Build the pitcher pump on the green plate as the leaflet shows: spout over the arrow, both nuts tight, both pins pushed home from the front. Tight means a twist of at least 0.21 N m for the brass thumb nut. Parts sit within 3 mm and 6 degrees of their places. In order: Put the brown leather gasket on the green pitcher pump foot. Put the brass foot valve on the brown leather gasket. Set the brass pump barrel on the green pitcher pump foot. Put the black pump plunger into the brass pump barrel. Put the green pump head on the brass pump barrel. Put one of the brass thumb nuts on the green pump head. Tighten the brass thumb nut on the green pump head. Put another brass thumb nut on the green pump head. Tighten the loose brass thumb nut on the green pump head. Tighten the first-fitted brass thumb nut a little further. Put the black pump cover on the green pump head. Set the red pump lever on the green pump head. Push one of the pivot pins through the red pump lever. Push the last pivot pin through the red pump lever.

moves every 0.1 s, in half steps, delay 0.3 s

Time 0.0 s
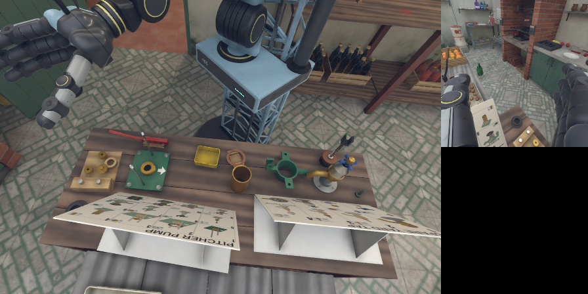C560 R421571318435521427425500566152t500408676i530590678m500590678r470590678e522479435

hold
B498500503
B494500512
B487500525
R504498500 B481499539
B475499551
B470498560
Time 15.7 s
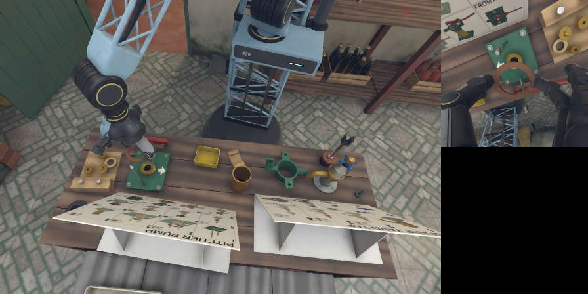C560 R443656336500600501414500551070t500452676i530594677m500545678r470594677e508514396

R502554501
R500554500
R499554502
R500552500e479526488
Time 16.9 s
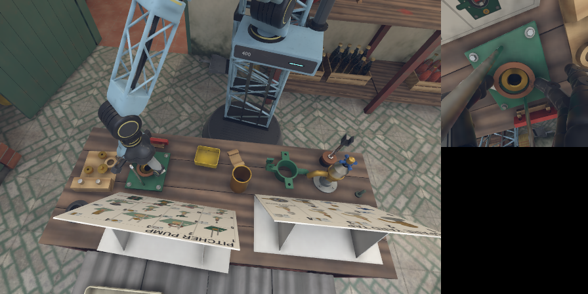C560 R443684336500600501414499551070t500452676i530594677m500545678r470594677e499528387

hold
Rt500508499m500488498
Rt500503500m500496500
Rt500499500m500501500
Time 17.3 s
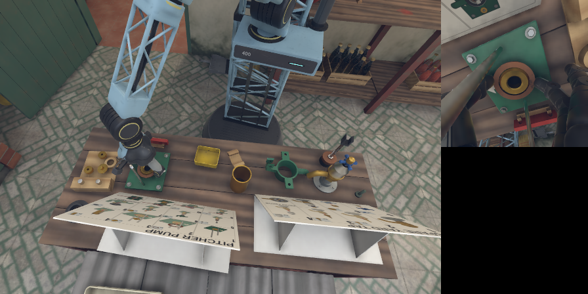C560 R443686336500600500414500551070t500452676i530594677m500545678r470594677e499529386

hold
Rt500499500
Rt500498501m500500499
Rm500499500
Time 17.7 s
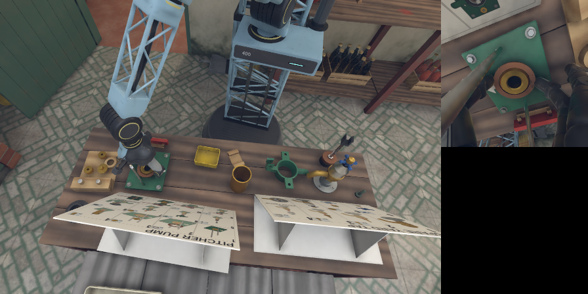C560 R443686336500600500414500551073t500451676i530594677m500547678r470594677e498529387

R500488500m500499500
R500478500
R500478500
Rm500501500
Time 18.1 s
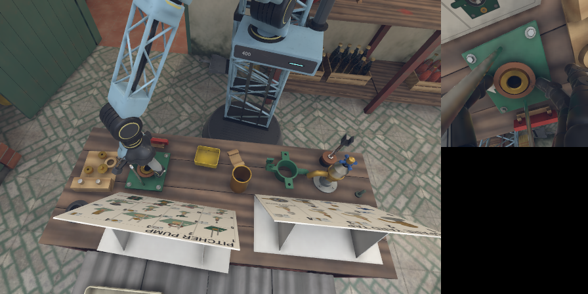C560 R443685336500600500414500551074t500450676i530594677m500548678r470594677e499528387

Rm500501500
hold
Rt500494500i500513493m500503500r500513493
Rt500483499i500530480m500509500r500530480
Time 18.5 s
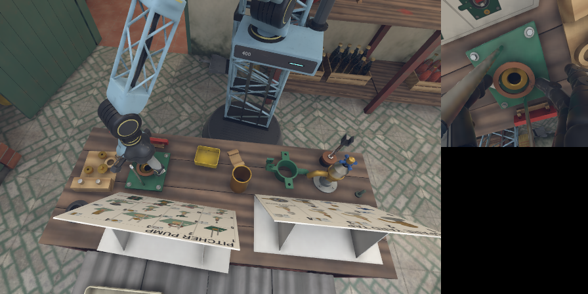C560 R443682336500600500414500551075t500449677i530594677m500547678r470594677e500527388

Rt500487499
Rt500495499
Rm500502500
Rt500499500i500501500m500495500r500501500
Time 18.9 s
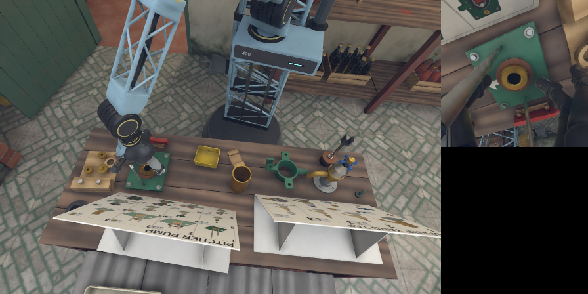C560 R443682336500600500414499551090t500440677i530614665m500553678r470614665e500527387

Rt500502500i500501499m500501500r500501499
Rt500503500m500499500
Rt500505500m500503500
hold
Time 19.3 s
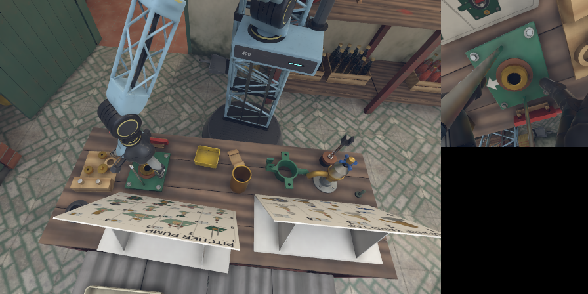C560 R443682336500600500414499551094t500437676i530625657m500554678r470625657e500527387

Ri500503497r500503497
Ri500503497r500503497
Ri500503497r500503497
Ri500503497r500503497
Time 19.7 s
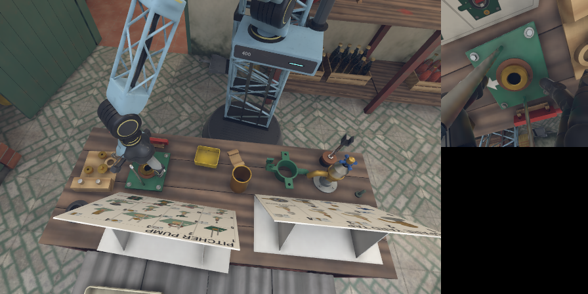C560 R443682336500600500414499551092t500441676i530618663m500556678r470618663e500527387

Ri500503497r500503497
R500494500i500503497
R502484501i500504496
R502468501
R500450500i500506495
R500430500r500506495
R500414500
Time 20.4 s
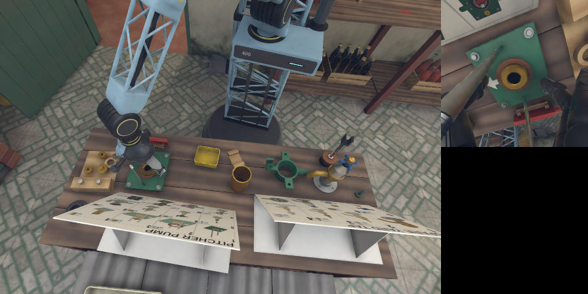C560 R443680336500600500414500551092t500441676i530615665m500556678r470616665e501525389

R500406500i500505496
R498404499i500505496r500505496
R489414499t500503500i500506494m500496500r500507494
R478434500503500499500t500506500m500493500
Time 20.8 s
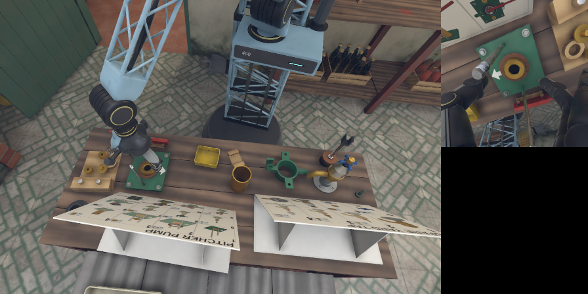C560 R443666336499600500414499551092t500441676i530618663m500556678r470618663e506516394

R458464500504500495500t500509500m500490500
R439492497505500494500t500510500m500489500r500501499
R421518498506500492500t500511500m500489500
R409538496506498492500t500511500m500488500e423568476
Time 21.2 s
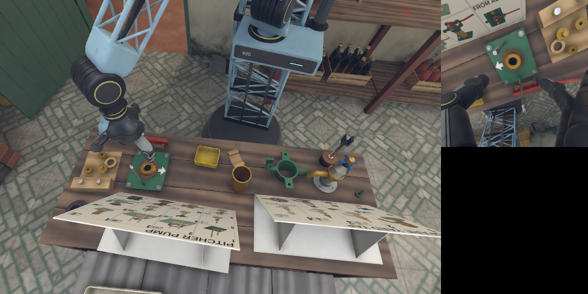C560 R440650336499600501414499551084t500444676i530620661m500552678r470624658e508512398

R402548497508498493500t500512500m500488500e416582475
R399552498508500493500t500512500m500488500
R405554499505500494500t500512500m500489500
R414558499505500494500t500507500m500495500
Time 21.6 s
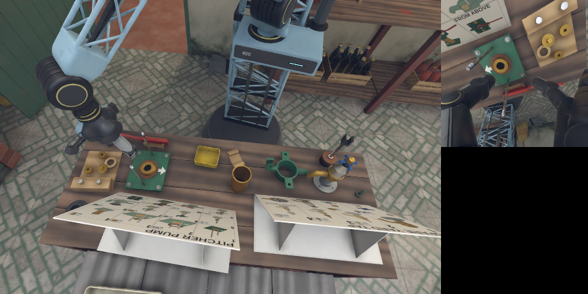C560 R424654335505600505413502550058t500456676i530619662m500538678r470624657e494525393

R429560499505500494500t500506500m500496500
R448560497504500495500t500502499m500497499
R470550499504500497500t500505499i500504497m500492498r500498502
R487538500503500499500t500501500i500505495m500499500r500500499
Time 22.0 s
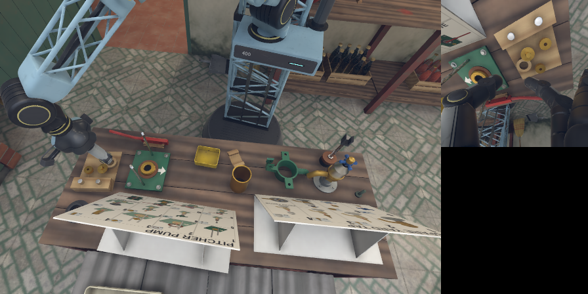C560 R406665335511599511414504550036t500468676i530619662m500527678r470624657e479545389

R496522500t500504499i500504496m500496499r500499500
R498510499t500501500i500503497m500503501r500501499
Rr500503497
Rr500503497
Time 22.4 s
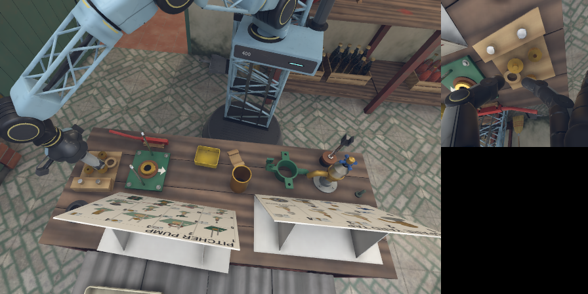C560 R400674335513598513414505550028t500471676i530622659m500523677r470623659e474555387

Rr500505496
R503502499t500501500m500500501r500504496
R501512498501500498500t500502500i500499501m500496499r500504496
R501524498502500496500t500500501i500501500m500499500r500504497
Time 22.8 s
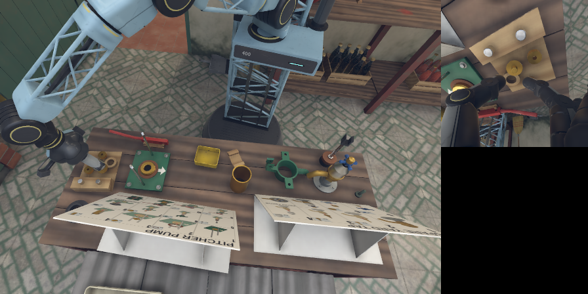C560 R400675335513598513414504550029t500472675i530624657m500525678r470620661e474555387

R500536500t500500501r500503497
R501540498499500497500r500505496
R501534498m500501500r500502498
R500526500
